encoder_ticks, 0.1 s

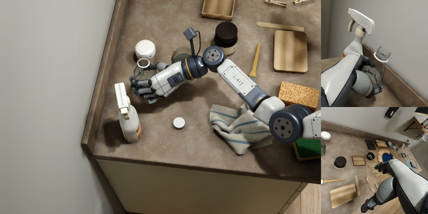R joints 111 15 -78 93 -105 98 -104, 456 25 343, 0 0 -100, 100 0 0, 96, tips 15 -12 123, 21 106 124, 4 106 125, -13 107 122, -28 104 102. L joints 42 24 -20 52 -39 -64 150, 628 466 99, 81 36 -46, 35 -93 -10, 33, tips 17 -21 123, 21 -68 125, 4 -70 125, -12 -77 121, -28 -79 109. Torso joints 620. Camera 58 736 1080, 41 -23 -88, -60 -80 -7
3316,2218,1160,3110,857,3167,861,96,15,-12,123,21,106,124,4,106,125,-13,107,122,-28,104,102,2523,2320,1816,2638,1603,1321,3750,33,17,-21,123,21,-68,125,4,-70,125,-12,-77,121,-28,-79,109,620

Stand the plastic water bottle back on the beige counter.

3316,2218,1160,3110,857,3167,861,96,15,-12,123,21,106,124,4,106,125,-13,107,122,-28,104,102,2522,2320,1816,2638,1604,1320,3749,18,18,-39,120,21,-59,123,4,-65,124,-12,-74,121,-28,-78,109,620
